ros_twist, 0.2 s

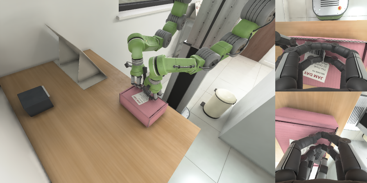R 504 -96 95, -2 24 -97, -99 -15 -2, 0, tips 18 -4 144, 18 5 144, -18 5 146, -18 -4 146. L 502 -16 91, -24 -14 -96, 3 99 -15, 0, tips 18 5 129, 18 -4 129, -18 -2 131, -18 10 132. Base. Camera 963 218 619, -57 -40 -72, -66 74 11

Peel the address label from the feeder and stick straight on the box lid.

right_twist: {linear: {x: 0.000, y: 0.001, z: 0.050}, angular: {x: 0.00, y: 0.00, z: 0.00}}
right_gripper: {position: 0.000}
right_thumb: {thumb_x: 0.000, thumb_y: 0.000, thumb_z: 0.000}
right_index: {index_x: 0.000, index_y: 0.000, index_z: 0.000}
right_middle: {middle_x: 0.000, middle_y: 0.000, middle_z: 0.000}
right_ring: {ring_x: 0.000, ring_y: 0.000, ring_z: 0.000}
left_twist: {linear: {x: 0.003, y: 0.000, z: -0.007}, angular: {x: 0.00, y: 0.00, z: 0.00}}
left_gripper: {position: 0.000}
left_thumb: {thumb_x: 0.000, thumb_y: 0.000, thumb_z: 0.000}
left_index: {index_x: 0.000, index_y: 0.000, index_z: 0.000}
left_middle: {middle_x: 0.000, middle_y: 0.000, middle_z: 0.000}
left_ring: {ring_x: 0.000, ring_y: 0.000, ring_z: 0.000}
cmd_vel: {linear: {x: 0.000, y: 0.000}, angular: {z: 0.00}}
